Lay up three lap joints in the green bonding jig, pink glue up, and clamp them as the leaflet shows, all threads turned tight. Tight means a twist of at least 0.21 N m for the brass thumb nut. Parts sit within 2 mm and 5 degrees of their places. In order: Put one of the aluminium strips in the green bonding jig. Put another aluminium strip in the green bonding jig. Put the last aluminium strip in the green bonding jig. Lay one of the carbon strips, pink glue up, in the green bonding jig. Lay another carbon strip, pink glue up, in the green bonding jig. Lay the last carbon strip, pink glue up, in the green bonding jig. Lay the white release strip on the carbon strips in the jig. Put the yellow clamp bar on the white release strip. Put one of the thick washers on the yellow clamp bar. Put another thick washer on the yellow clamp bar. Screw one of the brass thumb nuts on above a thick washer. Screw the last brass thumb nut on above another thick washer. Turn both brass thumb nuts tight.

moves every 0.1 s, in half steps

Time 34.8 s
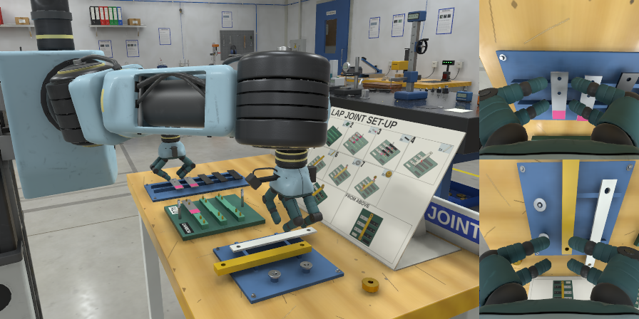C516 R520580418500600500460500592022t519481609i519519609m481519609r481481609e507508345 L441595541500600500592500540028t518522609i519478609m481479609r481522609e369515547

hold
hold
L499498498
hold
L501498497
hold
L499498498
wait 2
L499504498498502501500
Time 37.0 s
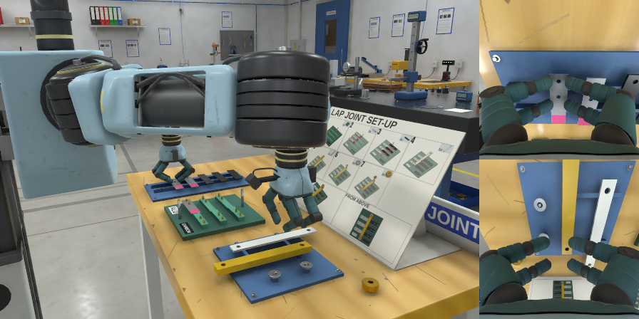C516 R520580418500600500460500592022t519481609i519519609m481519609r481481609e507508345 L441598540500600500592500540014t519515609i519484609m481484609r481515609e371515547

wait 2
L497486499
L502470493
L518454469
L539452437e542486514
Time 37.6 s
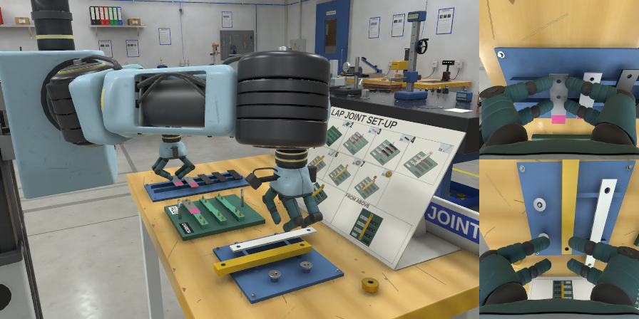C516 R520580418500600500460500592022t519481609i519519609m481519609r481481609e507508345 L442594539500600500592500540014t519515609i519484609m481484609r481515609e370515547

L561464403e584486520
L578482381e619490519
L584494368e640494512
L585498366e651496498
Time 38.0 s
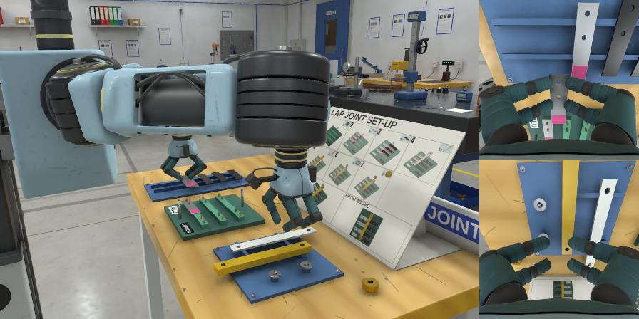C516 R520580418500600500460500592022t519481609i519519609m481519609r481481609e507508345 L455590520499600500592500540014t519515609i519484609m481484609r481515609e388513550

L582498369
L576502377
L558512404
L537522438
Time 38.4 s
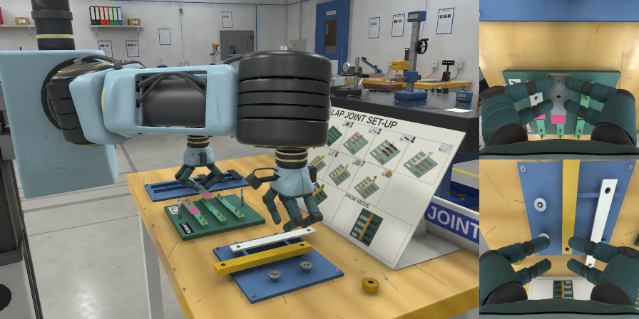C516 R520580418500600500460500592022t519481609i519519609m481519609r481481609e507508345 L468590499499600500592501539014t519515609i519484609m481484609r481515609e413513546

L518522469
L505516490
L499510498
hold
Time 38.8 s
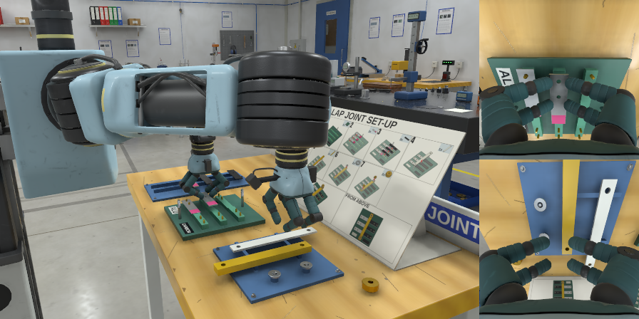C516 R520580418500600500460500592022t519481609i519519609m481519609r481481609e507508345 L471594495500600500592501540014t519515609i519484609m481484609r481515609e417515544

hold
hold
L498500501
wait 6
L498502501501498502500
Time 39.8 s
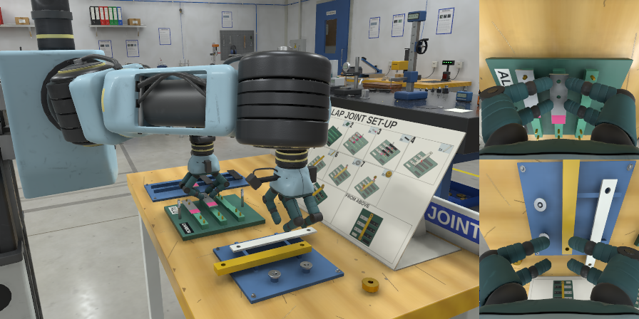C516 R520580418500600500460500592022t519481609i519519609m481519609r481481609e507508345 L471594495500600500592500540014t519515609i519484609m481484609r481515609e417515545

hold
L498504501
L497504499
L497506499
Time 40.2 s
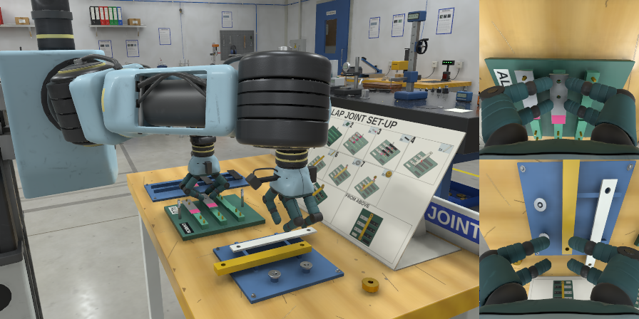C516 R520580418500600500460500592022t519481609i519519609m481519609r481481609e507508345 L471595495499600500591501540014t519515609i519484609m481484609r481515609e418516544

L497508499
L498510501
L498510501
L498508501
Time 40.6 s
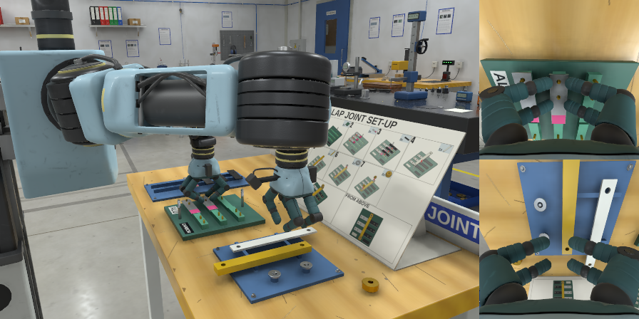C516 R520580418500600500460500592022t519481609i519519609m481519609r481481609e507508345 L471597495499600500591501540014t519515609i519484609m481484609r481515609e418517544

hold
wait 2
Lt500498499i500503498m500504498r500497498
Lt500500501i500500501m500499500r500499500
Lt500502500i500498500m500498500r500502500
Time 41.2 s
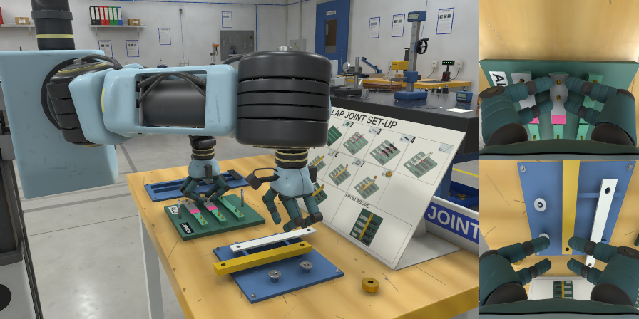C516 R520580418500600500460500592022t519481609i519519609m481519609r481481609e507508345 L471597495499600500591501540014t519515609i519484609m481484609r481515609e418517544

Lt500503500i500497500m500497500r500503500
hold
Lt500502500r500502500
L497492499t500505500i500496500m500496500r500505500
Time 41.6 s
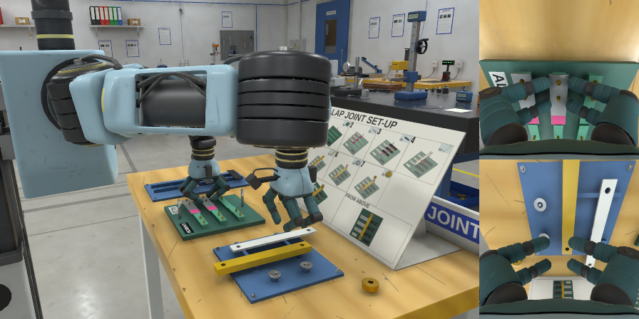C516 R520580418500600500460500592022t519481609i519519609m481519609r481481609e507508345 L471597495499600500592501540020t519518609i519482609m481482609r481517609e418517544

L497478499
L491468519
L480468555
L465476593
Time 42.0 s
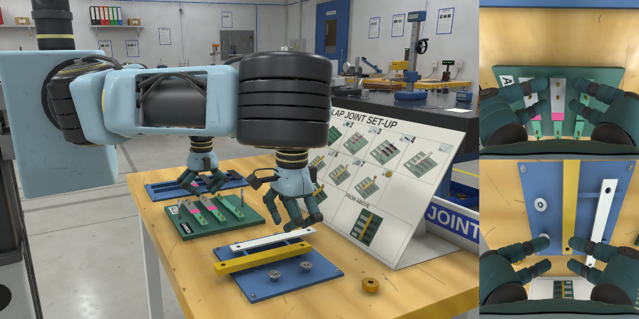C516 R520580418500600500460500592022t519481609i519519609m481519609r481481609e507508345 L469592500499600500592501540028t519522609i519478609m481478609r481522609e414515546

L452486620e394482529
L447494636e387484521
L444498642502500499500
L444498640
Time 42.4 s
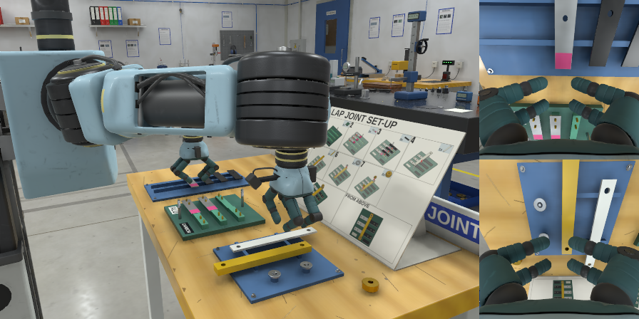C516 R520580418500600500460500592022t519481609i519519609m481519609r481481609e507508345 L460591524500600499592501540028t519522609i519478609m481478609r481522609e394513550

L446500635
L456506613
L468520579
L482526543
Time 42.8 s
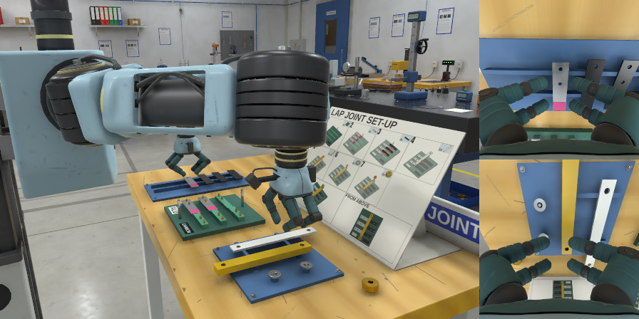C516 R520580418500600500460500592022t519481609i519519609m481519609r481481609e507508345 L453593543500600500592500540028t519522609i519478609m481478609r481522609e381513550

L491520518
L497510505
hold
L499502498
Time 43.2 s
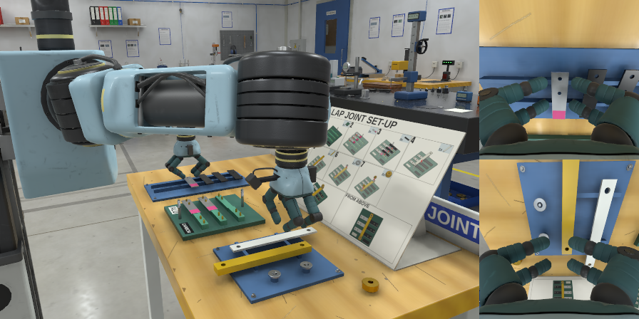C516 R520580418500600500460500592022t519481609i519519609m481519609r481481609e507508345 L452595544499600500592501540028t519522609i519478609m481478609r481522609e381514550

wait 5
L499498498
hold
hold
L499502498499502498500
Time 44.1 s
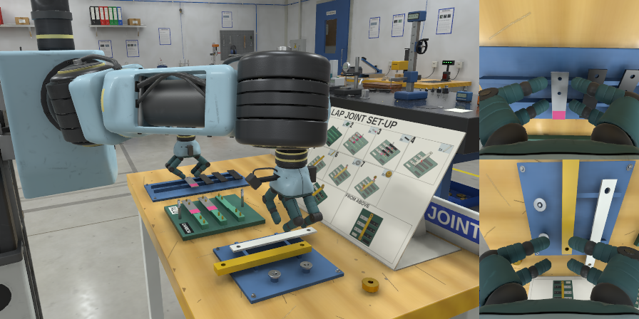C516 R520580418500600500460500592022t519481609i519519609m481519609r481481609e507508345 L453596544499600500592500540028t519522609i519478609m481478609r481522609e381514550

L499508498499504498500
L499512498
L499514498t500494500i500506500m500506500r500494500
L499510498t500496500i500503500m500503500r500497500
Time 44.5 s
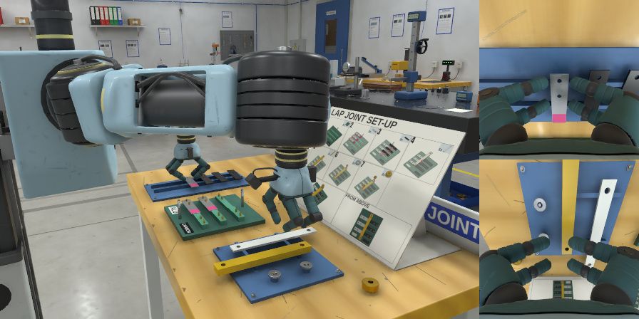C516 R520580418500600500460500592022t519481609i519519609m481519609r481481609e507508345 L453598544500600500592500539023t519519609i519480609m481480609r481519609e381514550

L499506498t500498499i500504498m500504498r500496498
L499502498t500495500i500505500m500505500r500495500
hold
Li500504501m500504501r500496501
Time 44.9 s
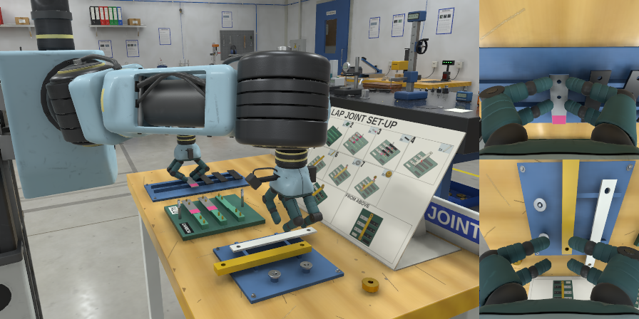C516 R520580418500600500460500592022t519481609i519519609m481519609r481481609e507508345 L453598544500600500592500539015t519515609i519484609m481484609r481515608e382515550

L498502501t500502500i500499500m500499500
Lt500499498i500502498m500502498r500498498
Lt500497498i500505497m500505497r500496497
L497502499t500495498i500507496m500507496r500494496
hold
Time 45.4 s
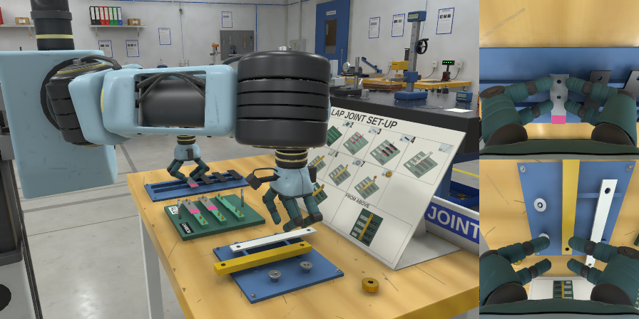C516 R520580418500600500460500592022t519481609i519519609m481519609r481481609e507508345 L453598544500600500592500539014t519515608i519485609m481485609r481515609e382515550

hold
L497486499
L500472494
L518454471
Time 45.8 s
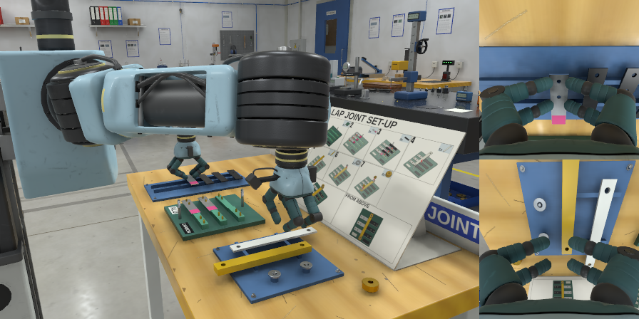C516 R520580418500600500460500592022t519481609i519519609m481519609r481481609e507508345 L453595544500600500592500539014t519515609i519485609m481485609r481515609e381514550

L538452440
L561464407e573486506
L576480383500498500500e604486503
L583494373
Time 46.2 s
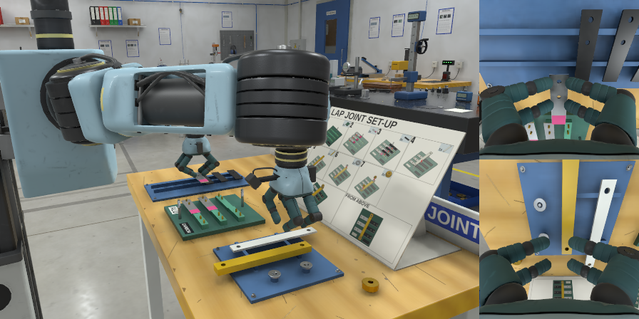C516 R520580418500600500460500592022t519481609i519519609m481519609r481481609e507508345 L462590530500600500592500539014t519515609i519485609m481485609r481515609e392512550

L584498368
L581498372
L573500380
L555510409499498498500
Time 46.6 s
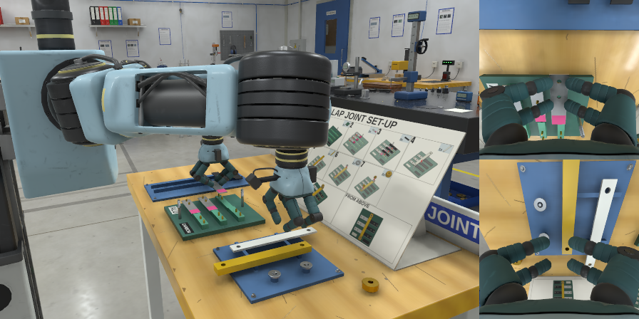C516 R520580418500600500460500592022t519481609i519519609m481519609r481481609e507508345 L478590505499600501592500540014t519515609i519485609m481485609r481515609e414513546

L536520440
L518522471
L505518490
L499510498
